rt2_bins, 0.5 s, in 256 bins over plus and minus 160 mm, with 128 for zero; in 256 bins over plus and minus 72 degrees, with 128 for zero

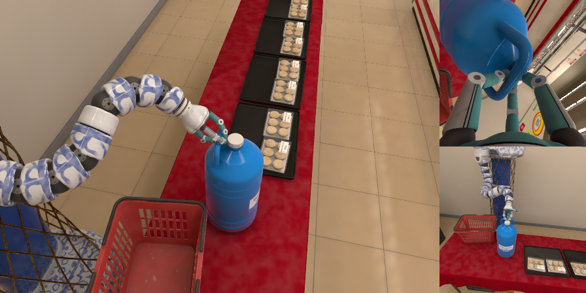R 769 209 408, 77 3 -64, 64 3 77, 0, tips 0 -12 144, 5 2 146, -5 2 145. Camera 910 -528 1194, -14 66 -74, 97 22 2

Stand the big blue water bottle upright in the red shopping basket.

0 159 129 140 128 128 128 219 128 129 127 127 129 128 129 128 128
